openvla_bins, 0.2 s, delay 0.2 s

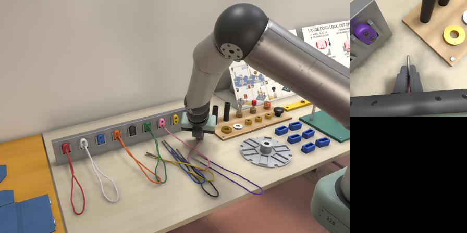R 88 71 1076, 11 51 85, 98 10 -18, 5. Camera 606, 0 -87 -49

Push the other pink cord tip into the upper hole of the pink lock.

120 124 128 128 128 128 1
